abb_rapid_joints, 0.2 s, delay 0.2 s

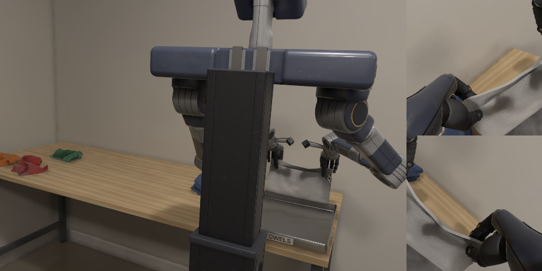R joints 34 55 -75 73 24 -48 38, 673 -154 195, 24 2 -97, 96 11 24, 3, tips 15 37 125, 21 55 127, 4 55 125, -13 48 121, -28 49 109. L joints -2 40 -25 67 -1 -56 21, 675 49 195, 23 -3 -97, -96 13 -23, 4, tips 16 -38 124, 22 -57 126, 4 -58 125, -12 -51 122, -28 -54 109. Torso joints 723. Base. Camera -850 -238 607, 90 39 -19, 41 -91 5
T_ROB_R: MoveAbsJ [34.4,55.3,-75.3,73.1,24.0,-47.8,37.7], vmax, fine, tool0;
T_ROB_R: g_MoveTo 3.5;
T_ROB_R: Set_thumb [15.2,36.8,124.6];
T_ROB_R: Set_index [21.0,55.1,126.5];
T_ROB_R: Set_middle [3.9,55.4,125.5];
T_ROB_R: Set_ring [-12.5,47.8,121.3];
T_ROB_R: Set_little [-27.7,49.2,109.3];
T_ROB_L: MoveAbsJ [-1.8,39.9,-25.0,67.3,-0.5,-55.7,21.0], vmax, fine, tool0;
T_ROB_L: g_MoveTo 4.4;
T_ROB_L: Set_thumb [15.8,-38.2,124.3];
T_ROB_L: Set_index [21.6,-57.1,126.1];
T_ROB_L: Set_middle [4.4,-58.1,124.8];
T_ROB_L: Set_ring [-12.5,-51.2,122.1];
T_ROB_L: Set_little [-27.7,-53.5,109.4];
Set_torso [722.6];
Set_base [0.0,0.0,0.0];

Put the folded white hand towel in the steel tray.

T_ROB_R: MoveAbsJ [31.5,53.8,-74.6,65.0,22.7,-40.9,37.0], vmax, fine, tool0;
T_ROB_R: g_MoveTo 0.0;
T_ROB_R: Set_thumb [16.1,49.4,120.1];
T_ROB_R: Set_index [20.4,46.4,123.5];
T_ROB_R: Set_middle [4.4,52.9,124.0];
T_ROB_R: Set_ring [-12.4,48.1,121.2];
T_ROB_R: Set_little [-27.5,50.0,109.2];
T_ROB_L: MoveAbsJ [-3.1,40.7,-24.8,58.9,-1.9,-47.4,22.7], vmax, fine, tool0;
T_ROB_L: g_MoveTo 0.0;
T_ROB_L: Set_thumb [16.3,-48.1,120.4];
T_ROB_L: Set_index [20.7,-48.2,123.1];
T_ROB_L: Set_middle [4.5,-55.4,123.7];
T_ROB_L: Set_ring [-12.5,-51.0,122.1];
Set_base [0.0,-0.1,0.0];
